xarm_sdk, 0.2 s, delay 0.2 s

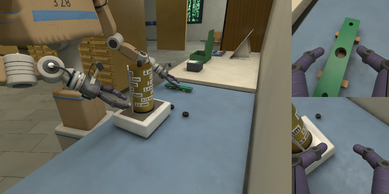R 376 -188 210, 69 44 -58, 53 -85 0, 46, tips 0 -32 146, 0 31 147. L 470 418 44, 79 7 -60, 9 -100 0, 58, tips 0 37 146, 0 -37 147. Base. Camera 617 -617 461, -31 84 -44, 95 32 -6
right.set_servo_cartesian([376.4, -187.5, 209.8, -179.9, -54.9, 32.1])
right.set_gripper_position(310)
right.move_thumb(0.0, -31.7, 145.9)
right.move_index(0.0, 30.9, 146.5)
left.set_servo_cartesian([470.3, 417.7, 43.5, -179.9, -53.0, 5.2])
left.set_gripper_position(390)
left.move_thumb(0.0, 37.3, 146.0)
left.move_index(0.0, -37.2, 146.9)
base.move(0.0, 0.0, 0.0)

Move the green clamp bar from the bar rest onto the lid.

right.set_servo_cartesian([376.4, -187.5, 209.4, -179.9, -54.9, 32.1])
left.set_servo_cartesian([470.4, 418.0, 28.3, -179.8, -52.8, 5.2])
left.set_gripper_position(393)
left.move_thumb(0.0, 37.1, 146.0)
left.move_index(0.0, -37.4, 146.9)
base.move(0.1, -0.2, 0.0)
